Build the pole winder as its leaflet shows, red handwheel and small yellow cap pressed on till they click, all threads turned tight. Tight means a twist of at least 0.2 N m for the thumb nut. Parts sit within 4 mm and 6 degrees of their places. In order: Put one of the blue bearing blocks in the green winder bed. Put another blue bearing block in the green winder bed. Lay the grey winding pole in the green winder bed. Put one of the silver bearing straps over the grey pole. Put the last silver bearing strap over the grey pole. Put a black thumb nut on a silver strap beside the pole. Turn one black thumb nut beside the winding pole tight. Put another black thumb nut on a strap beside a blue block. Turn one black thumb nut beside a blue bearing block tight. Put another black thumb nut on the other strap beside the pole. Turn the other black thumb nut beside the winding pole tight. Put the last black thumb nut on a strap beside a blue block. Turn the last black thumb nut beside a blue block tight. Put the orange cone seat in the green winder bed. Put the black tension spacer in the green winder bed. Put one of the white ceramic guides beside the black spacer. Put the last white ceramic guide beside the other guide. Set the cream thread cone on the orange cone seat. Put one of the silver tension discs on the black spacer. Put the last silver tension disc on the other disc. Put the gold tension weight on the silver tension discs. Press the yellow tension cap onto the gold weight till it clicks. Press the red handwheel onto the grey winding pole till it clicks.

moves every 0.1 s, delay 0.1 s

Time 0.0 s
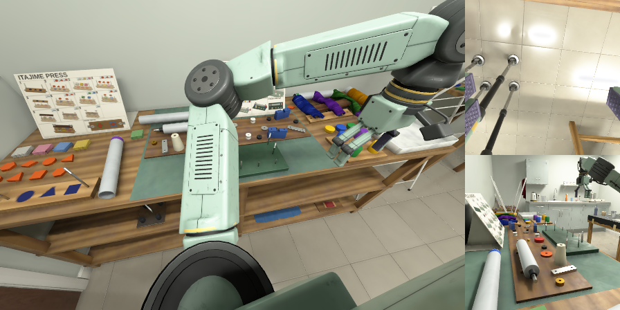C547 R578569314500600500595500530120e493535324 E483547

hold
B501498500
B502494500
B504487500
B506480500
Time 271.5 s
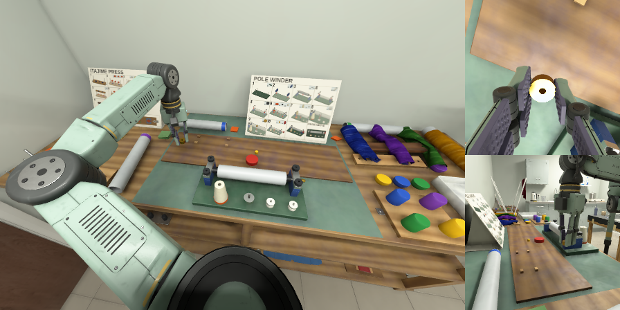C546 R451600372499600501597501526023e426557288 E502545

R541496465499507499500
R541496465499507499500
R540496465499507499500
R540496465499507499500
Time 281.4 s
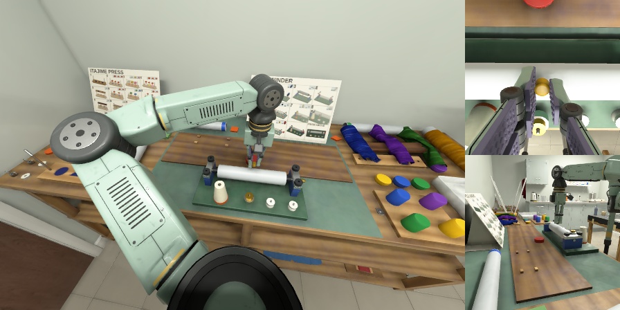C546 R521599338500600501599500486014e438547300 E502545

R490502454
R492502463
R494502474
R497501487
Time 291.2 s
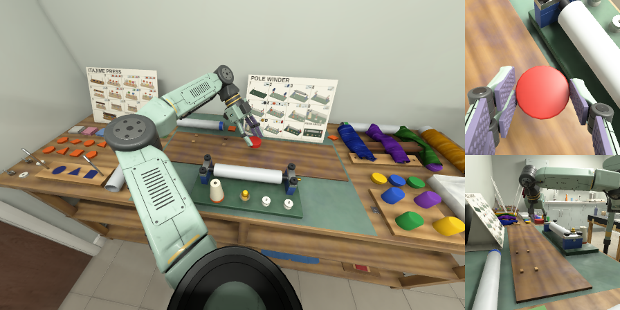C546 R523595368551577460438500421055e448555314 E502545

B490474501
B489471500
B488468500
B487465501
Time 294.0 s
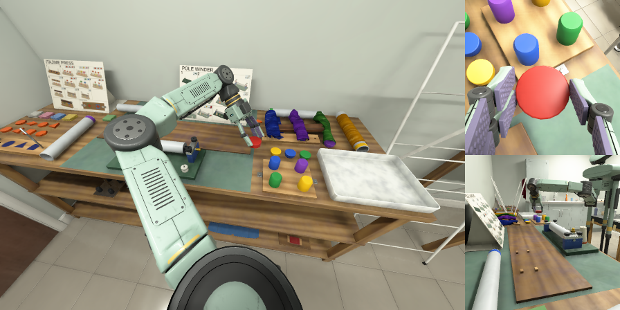C546 R522595368550577460438500421055e448555314 E502545

hold
hold
R491504501505497507500
R482508501511494515500
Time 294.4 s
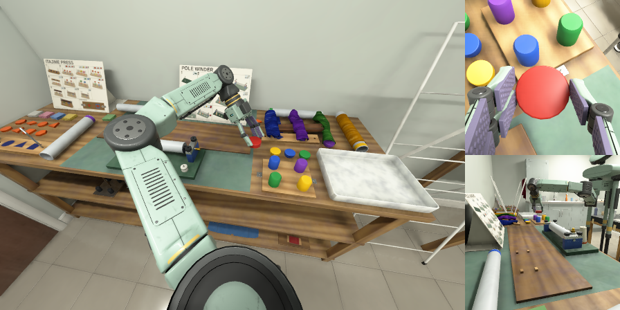C546 R522596368550577461438500421055e448555313 E502545

R470512501517490525500e486471476
R461517502521488533500e485480477
R456518503522486539500e487493484
R454518504522485542500e495498494
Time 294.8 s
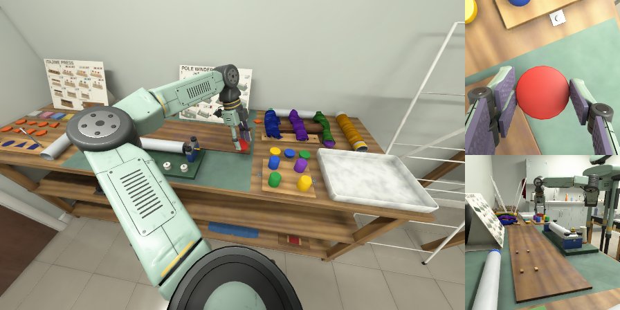C545 R509602369519598489451499413055e443545305 E502545

R455517504519486543500e507490502
R453517502517485545500e516491511
R456515502514486543500e524493518
R460514501511487540500
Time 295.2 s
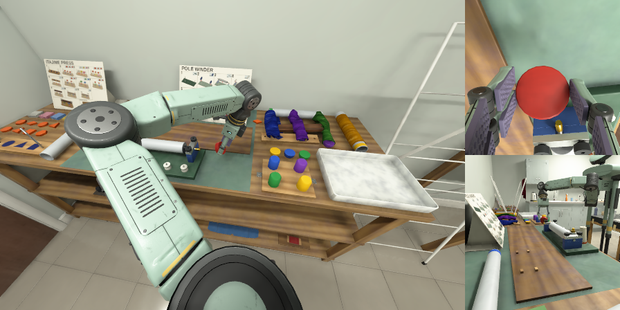C545 R490609370459590512471500404055e444543305 E502545

R469510501507490532500
R480506500504493523500
R490503500502496512500
hold
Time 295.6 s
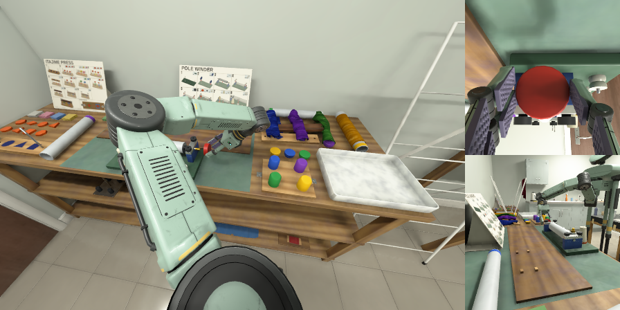C546 R478613370425565512484500401055e455542312 E502545

hold
hold
R494500500
R488501500
R487500501
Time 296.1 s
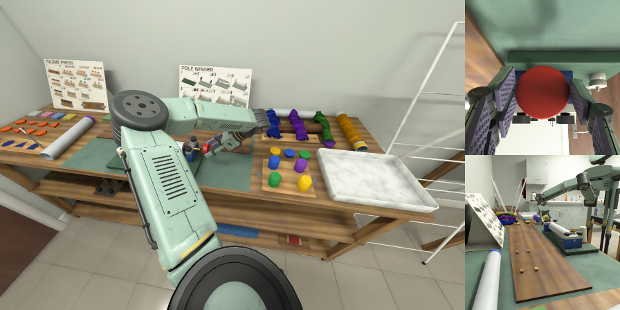C546 R477613370424564512484500401055e455542313 E502545

R490500501
R492500501
R492500501
R491500501
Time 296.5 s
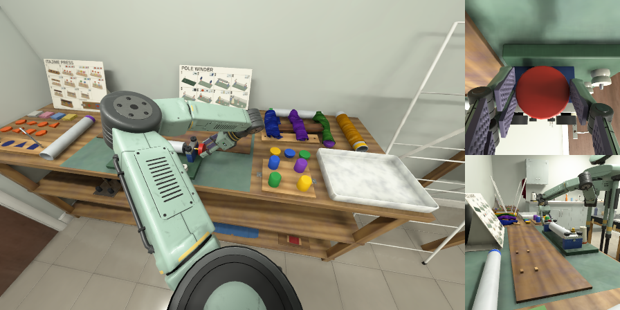C546 R473613371424564512484500401055e453541311 E502545

R490500501
R489500502
R490500502
R492500501
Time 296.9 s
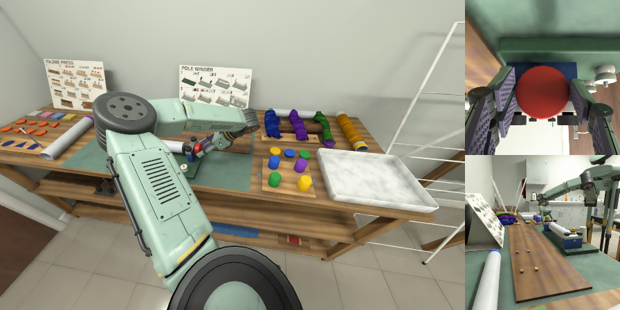C546 R469613371424564512484500401055e451541309 E502545

hold
hold
R497500500
R501500500
R503500499
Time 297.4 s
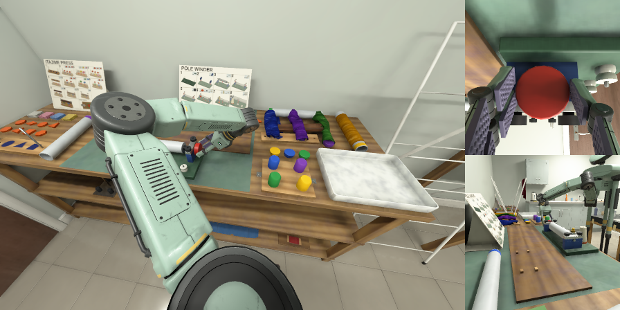C546 R469613371425565512484500401055e450541309 E502545

R505500499
R505500498
R504500499
hold
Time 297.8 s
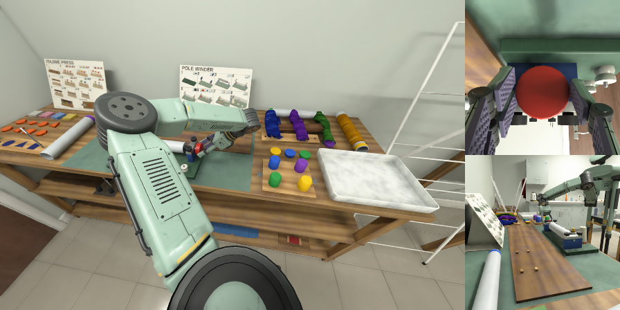C546 R470613371425565512484500401055e452541310 E502545

R502500499
hold
R499500500
R497500500500500500517
R497500500
R498500500
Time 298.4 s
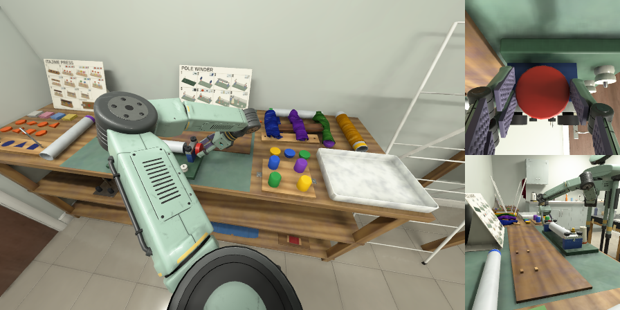C546 R470613371424564512484500401057e451541310 E502545

hold
hold
hold
R501499500
R506492499
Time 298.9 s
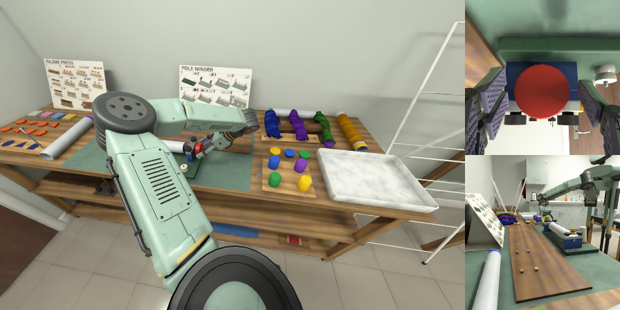C546 R469613371424564512484500401072e451541310 E502545

R512484498
R516473498500500497500
R515466498499499494500
R511462498498499488500
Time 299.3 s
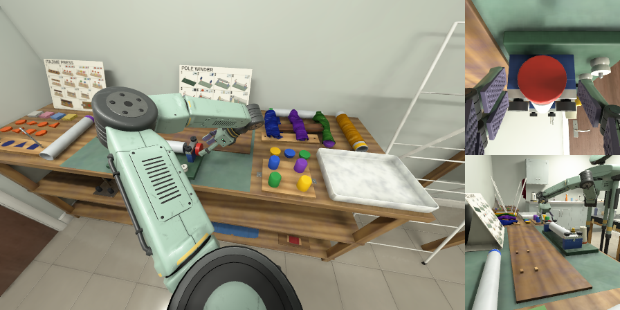C546 R473607371425565512484500401072e453538309 E502545

R506463499497500484500
R502465499497500483500
R502467500497500485500
R502476500498500489500
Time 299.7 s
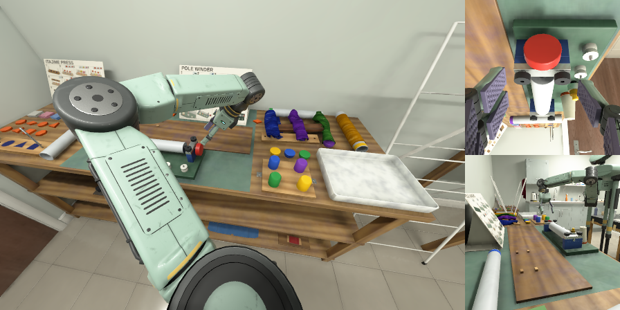C546 R477593370438578510484500401072e449532302 E502545

R501483500499500492500
R500492500499500496500
hold
hold
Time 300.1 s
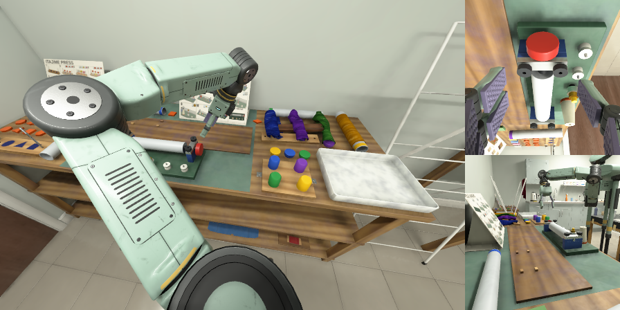C546 R477583370450586508484500401072e447531299 E502545

hold
hold
hold
hold
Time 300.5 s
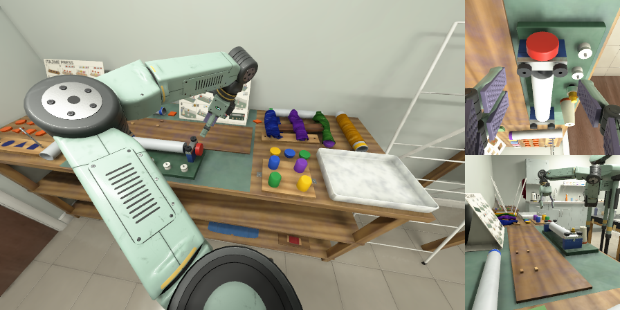C546 R477584370450586508484500401072e447531299 E502545

hold
hold
hold
hold
